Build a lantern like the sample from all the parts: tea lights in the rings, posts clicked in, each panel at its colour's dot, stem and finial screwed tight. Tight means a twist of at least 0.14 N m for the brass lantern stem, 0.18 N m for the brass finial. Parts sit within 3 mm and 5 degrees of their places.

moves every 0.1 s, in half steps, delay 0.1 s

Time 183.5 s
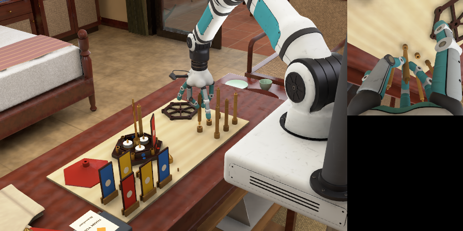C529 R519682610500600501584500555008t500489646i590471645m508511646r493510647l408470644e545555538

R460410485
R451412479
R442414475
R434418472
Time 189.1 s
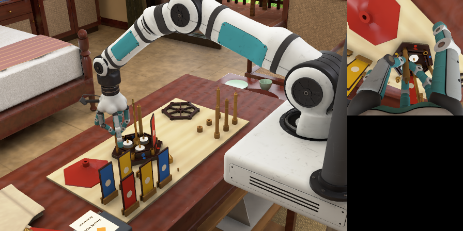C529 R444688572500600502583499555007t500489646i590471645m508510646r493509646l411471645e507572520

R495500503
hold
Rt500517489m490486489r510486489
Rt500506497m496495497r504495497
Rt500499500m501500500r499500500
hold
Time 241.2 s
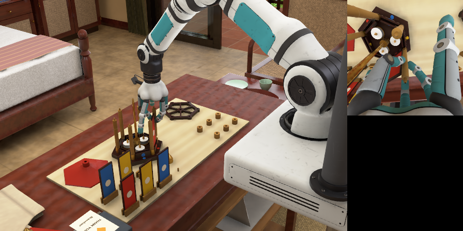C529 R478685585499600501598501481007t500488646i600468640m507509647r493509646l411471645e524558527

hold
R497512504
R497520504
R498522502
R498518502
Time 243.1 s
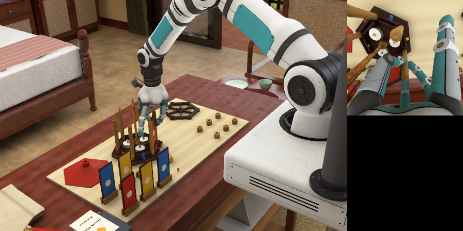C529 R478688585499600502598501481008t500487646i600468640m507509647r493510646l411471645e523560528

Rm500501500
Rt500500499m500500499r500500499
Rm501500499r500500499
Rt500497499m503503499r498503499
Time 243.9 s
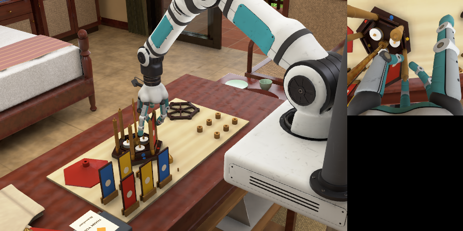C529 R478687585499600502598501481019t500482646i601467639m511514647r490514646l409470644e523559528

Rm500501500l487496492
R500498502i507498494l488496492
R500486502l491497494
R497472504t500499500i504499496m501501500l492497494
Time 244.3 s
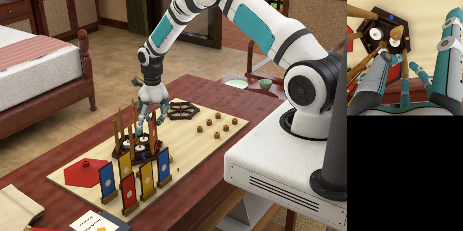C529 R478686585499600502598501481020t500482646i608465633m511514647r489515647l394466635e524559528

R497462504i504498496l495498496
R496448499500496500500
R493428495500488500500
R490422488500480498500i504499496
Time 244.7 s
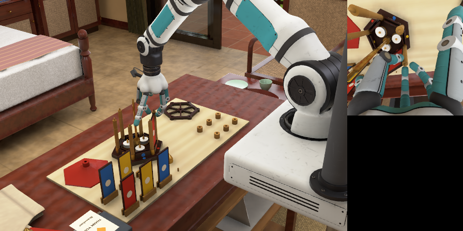C529 R478675585499600502599502484021t500481646i610464632m511515647r489515647l388463630e525553525

R490434480498470498500r500501500
R488454475498464498500
R486470475498464498500
R486480475498464500500i502499498
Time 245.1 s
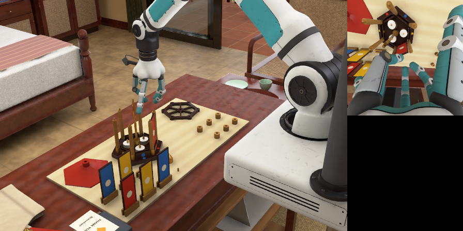C529 R476662580499600502600501507022t500481646i611464631m511515647r489515647l388463629e528544519

R486484477500462500500
R486490477500462498500i503499497
R484494477500462498500
R486498475498464500500
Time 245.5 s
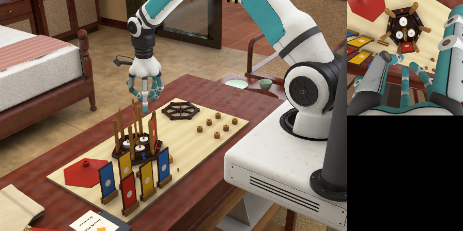C529 R473658573500600502592500538022t500481646i611464631m511515647r489516647l388463629e528540514

R488500475498464500500
R486500475500462500500
R486504475500462500500
R486506475500464498500
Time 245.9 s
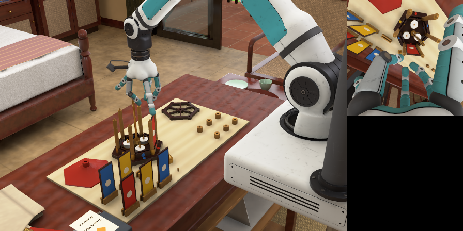C529 R471657568499600502580500560022t500481646i611464631m511515647r489516647l388463629e527538512

R486506477500464498500
R486506477498464500500
R488506475498462500500
R486508475500462500500
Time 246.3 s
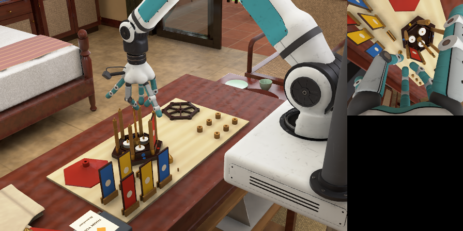C529 R468658561500600501557499582022t500481646i611464631m511515647r489516647l388463629e526537509

R486510475500464500500
R486510475498464500500
R486510475498464500500
R486512475500464500500
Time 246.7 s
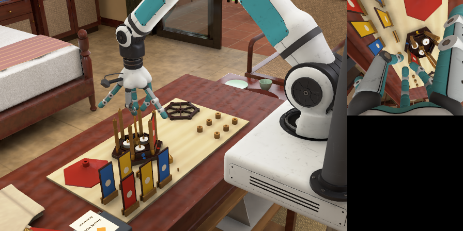C529 R466659555499600501535499594022t500481646i611464631m511515647r489516647l388463629e525536507

R488512475500462500500
R486512475500462498500
R486512477500464498500
R486512477498464500500
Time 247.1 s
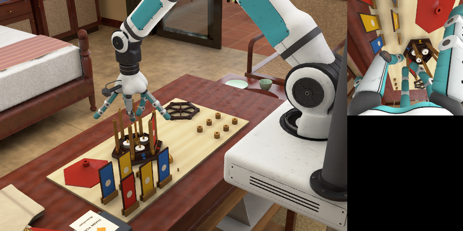C529 R463661549500600501503499600022t500481646i611464631m511515647r489516647l388463629e523536504

R488512475498462500500
R488514475500462500500
R486514475500464500500
R486512475498464500500
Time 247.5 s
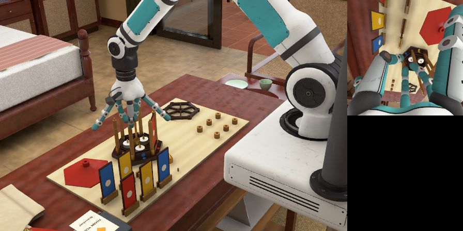C529 R461664542500600501475499597022t500481646i611464631m511515647r489516647l388463629e521536502

R486512475498464500500
R486514475500464500500
R486514475500462500500
R486512477500462500500
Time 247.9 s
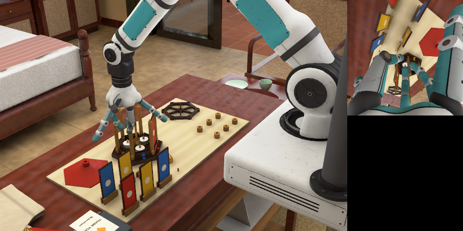C529 R459666536500600501448499586022t500481646i611464631m511515647r489516647l388463629e519537500

R486512475500464500500
R488512477498466500500
R490512480498468500500
R491510484500474500500
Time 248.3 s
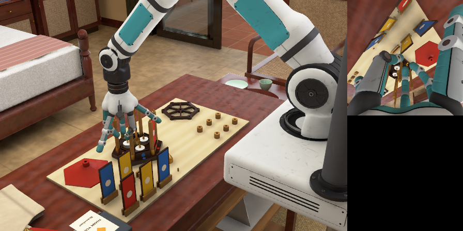C529 R457668531500600500430500571022t500481646i611464631m511515647r489516647l388463629e518537498

R494506491500484500500
R494504497500492500500
hold
hold
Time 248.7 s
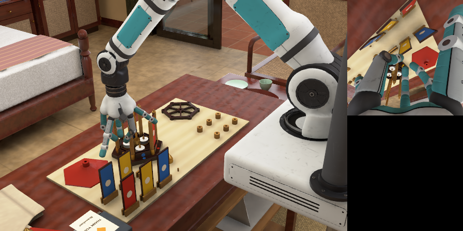C529 R456669529500600500422499563022t500481646i611464631m511515647r489516647l388463629e517538497

hold
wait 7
R500514502
R502528502500498500500
R502542502
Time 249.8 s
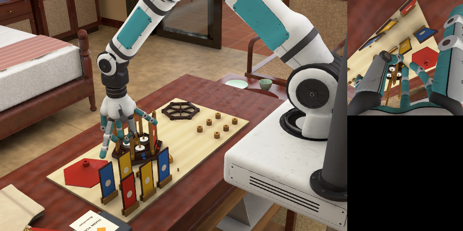C529 R456670529500600500422499563022t500481646i611464631m511515647r489516647l388463629e517538497

R500550502
R498552502
R498552502
R497542504
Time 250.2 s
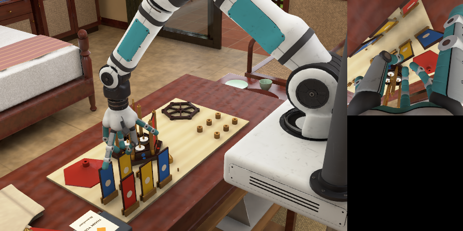C529 R456680529500600500422499562022t500481646i611464631m511515647r489516647l388463629e513543499

R497530504
R500516502
hold
hold
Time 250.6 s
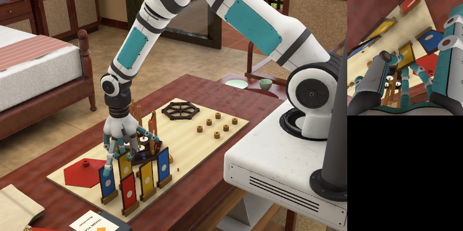C529 R456685529499600501422499562022t500481646i611464631m511515647r489516647l388463629e510546500

R497504504t500501500i502499498m499499500r501498500
Rt500504500m497496500r503496500
Rr503496500
Rt500505500m497496500r503495500
Rt500505500m496496500r503495500
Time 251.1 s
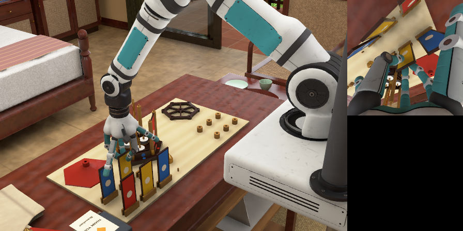C529 R456685529499600501422499562014t500485646i612463630m509512647r491512647l388463629e510547500

Rm497496500r503495500
Rt500505500m496495499r504495499
Rt500505500m496495500r505494501
Rt500499500m495494502r504495502
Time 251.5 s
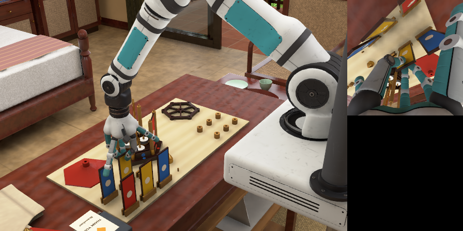C529 R456685529499600501422499562006t500489647i612463630m507509647r493508648l388463629e510547500

Rt500502498m497497498r503497497
Rt500503498i498501501l503501503
Ri498501502l504502503
Ri498501502
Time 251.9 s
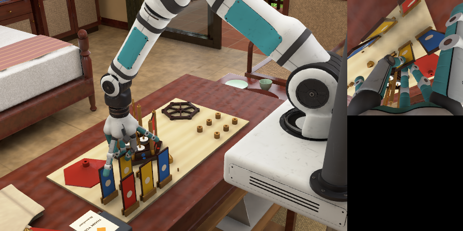C529 R456685529500600501422499562004t500489647i611464631m506507648r493507648l389464630e510547500

Rl502501502
Ri499500500l502501502
R497500504l503501502
R497490504l502500502
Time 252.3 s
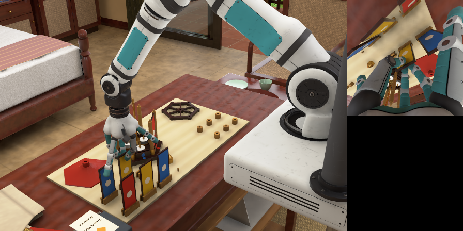C529 R456685529500600501422499562004t500490647i609465633m507508648r493508648l391465633e510547500

R498480502l501500501
R498472502i504499497
R497464504l499500499
R501450508498498500500
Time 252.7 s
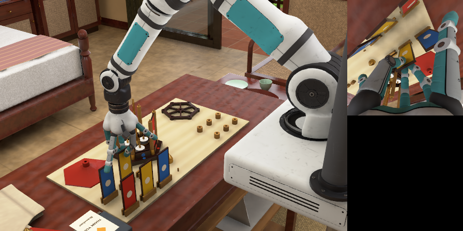C529 R456680529499600501422499562004t500490647i605466636m507508648r493508648l395466636e513543499

R501434514498492500500
R503420527500484500500
R505412538500476498500
R510414547500470498500
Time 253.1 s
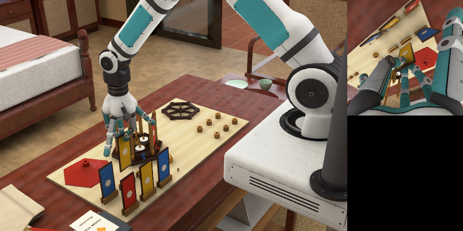C529 R457664533499600500417499555004t500490647i608465633m507508648r493508648l395466636e521534497

R511420553498466500500
R510432557498464500500
R510442557500464498500
R510450555500464498500
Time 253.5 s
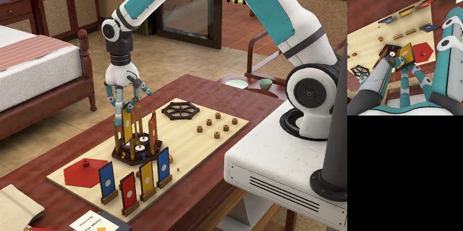C529 R460648542499600500406499535004t500490647i609465633m507508648r493508648l395466636e526531498

R510454555500464500500
R510460557500464500500
R510464557500464498500
R512470557500464498500
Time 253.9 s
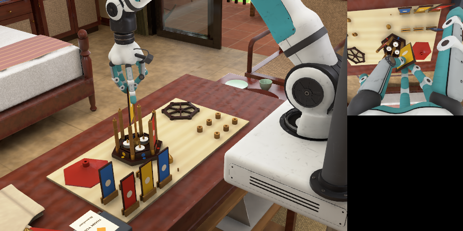C529 R463636555500600500400500504004t500490647i609465633m507508648r493508648l395466636e530530502

R510472555500464500500
R510478555500464500500
R510482555500464500500
R510488555500464500500
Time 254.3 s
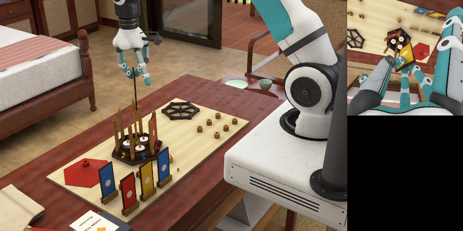C529 R466630567500600500403500476004t500490647i609465633m507508648r493508648l395466636e531532506

R512492557500464500500
R512500557500464500500
R510506557500466500500
R508516554500464500500
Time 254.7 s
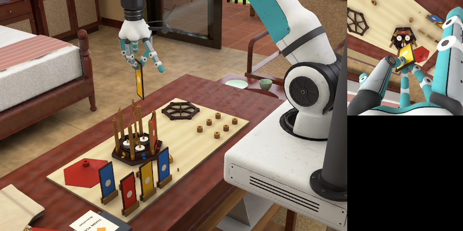C529 R469628577500600499412499453004t500490647i609465633m507508648r493508648l395466636e531535511

R510526557500464500500
R510548555502466500500
R509568552502468500500
R505588542500474500500
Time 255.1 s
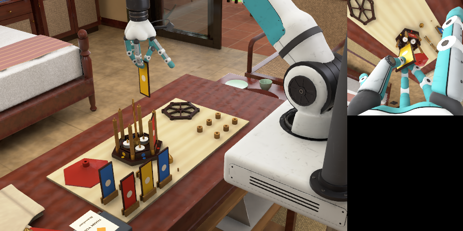C529 R472636590500600499429499429004t500490647i609465633m507508648r493508648l395466636e529544520

R503602529500484500500
R499608514502492500500
R499606506
R497596504
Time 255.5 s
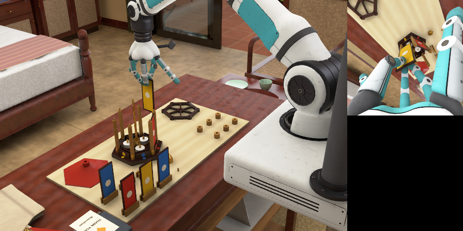C529 R473657594500600499438500422004t500490647i609465633m507508648r493508648l395466636e526554526

R497582504
R495560503
R495540503
R497520504500500500500
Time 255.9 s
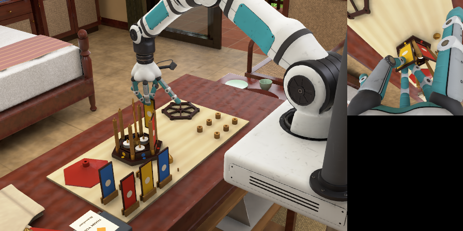C529 R473672594500600499438500422004t500490647i609465633m507508648r493508648l395466636e524560529

R497508504
hold
hold
hold
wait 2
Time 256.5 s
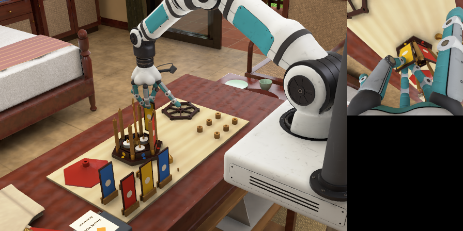C529 R473674594500600500438500422004t500490647i609465633m507508648r493508648l395466636e523561529

R494504499500500498500
R491504494502500498500
R489504492502498498500
R489504494
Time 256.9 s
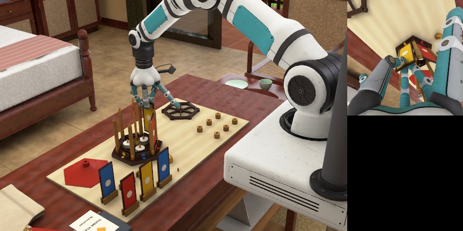C529 R472674592501600501438501421004t500490647i609465633m507508648r493508648l395466636e523560528

R489506494500500498500
R489508494
hold
hold
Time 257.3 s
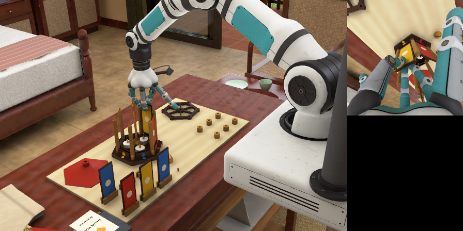C529 R470675591502600501438502421004t500490647i609465633m507508648r493508648l395466636e522560527

hold
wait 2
R495506503
R493506505502498498500
R495506505
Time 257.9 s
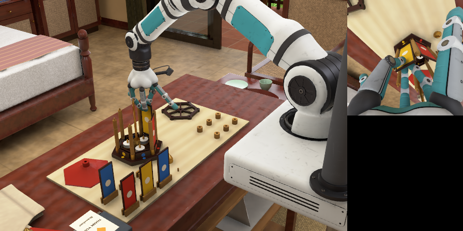C529 R470675591502600501438502421004t500490647i609465633m507508648r493508648l395466636e521561527

R497506504
R497510504
R497514504
R497514504
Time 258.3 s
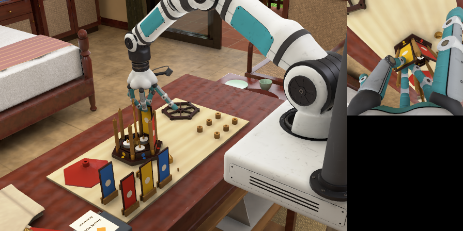C529 R470676591502600502439503421004t500490647i609465633m507508648r493508648l395466636e521561527

R497512504
hold
R497506504
hold
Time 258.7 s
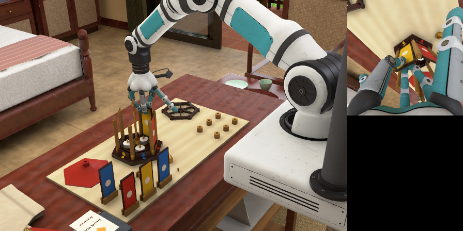C529 R470678591502600502439503421004t500490647i609465633m507508648r493508648l395466636e521562528

hold
R495510503
R495514503
R497516504
R497516506t500502499m498498498r502498498l497499498
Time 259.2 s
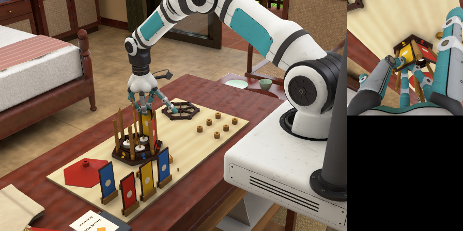C529 R470679591503600502439503421004t500490647i609465633m507508648r493508648l395466636e520563528

Rt500501500m499499500r501499500l499500499
Rt500499500m500501500r500501500l501500500
R497504504m500501500l501500501
Rt500499500m501501500r499501500
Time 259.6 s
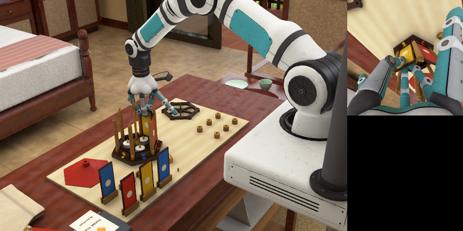C529 R470681591502600502439503421006t500489647i609465633m507509648r493509648l395466636e520564528

Rt500499500
Rt500497500m502502500r498502500
Rt500495499i501500499m503504499r497504499l498500498
Rt500497500i503499497m502504499r498504499l495499496
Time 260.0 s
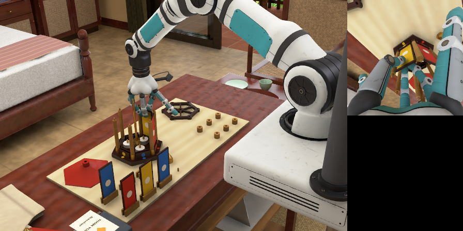C529 R470681591502600502439503421009t500488647i609465633m508510648r492509648l394466636e520564528

Rm501502499r499503499
Rl493497494
Rr501500500l496498496
Rl497499497
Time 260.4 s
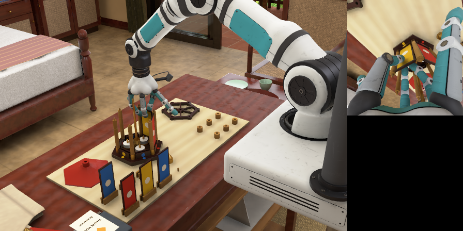C529 R470681591502600502439503421016t500484647i608465633m510512647r490513647l390465632e520564528

Rl497499497
hold
R497502504
R497492504
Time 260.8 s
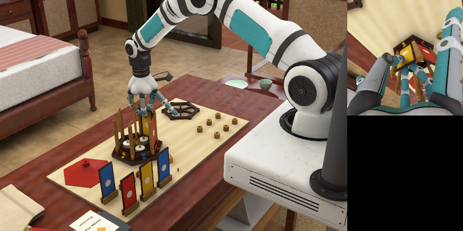C529 R470681591502600502439503421015t500484647i608465633m510512647r491513647l389464631e520564528

R497480504t500499500i504499496m500501500r499501500
R495468503t500497500m502503500r498503500
R495458503
R496440499498498500500
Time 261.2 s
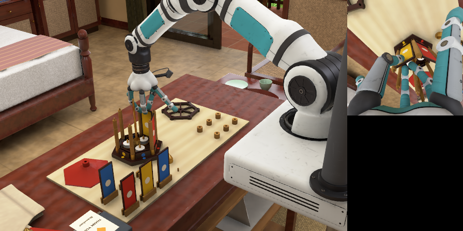C529 R470676591502600502439503421017t500483647i609465633m510513647r490513647l389464631e521561527

R493424493498494500500
R488416475498484500500
R483418460498476500500
R477440449498468500500
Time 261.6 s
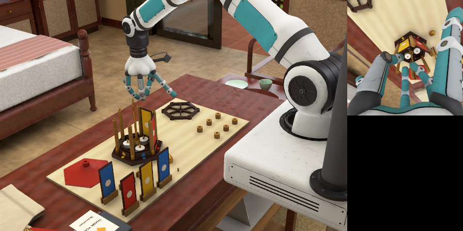C529 R469660588502600502444503417021t500481647i609465633m511515647r489515647l389464631e524551522

R474464440498464498500
R475484438498464498500
R474496440498464500500
R476504441498464500500
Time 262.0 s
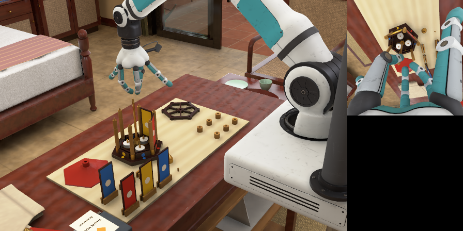C529 R464650573502600502470503405022t500481647i609465633m511515647r489515647l389464631e524541512

R476510441498464500500
R475516438498462502500
R475518438498464502500
R474520440498464500500
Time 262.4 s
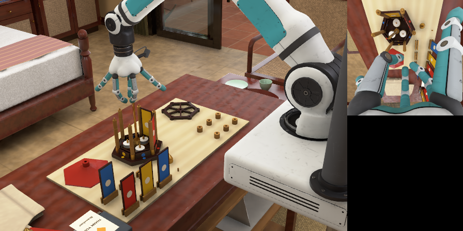C529 R459652559501600502498502400022t500481647i609465633m511515647r489515647l389464631e522538506

R474524440498464500500
R474526440498464500500
R477526439498462500500
R477526439498462500500
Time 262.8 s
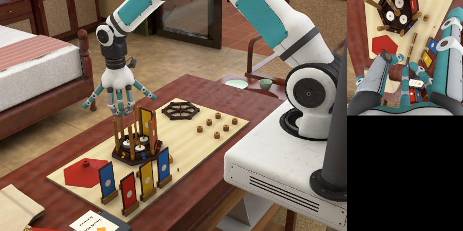C529 R454656545501600501526501403022t500481647i609465633m511515647r489515647l389464631e519538501

R476528441498464502500
R474530440498464502500
R477530439498464500500
R477528439500464500500
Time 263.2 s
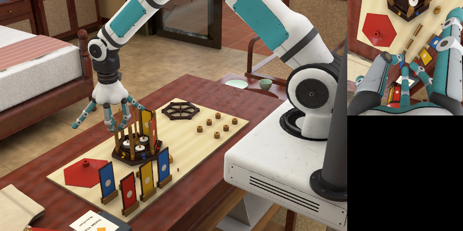C529 R449662531501600500552500415022t500481647i609465633m511515647r489515647l389464631e515539496

R476528441500464502500
R478524445498468502500
R480520454498472500500
R485514469500480500500
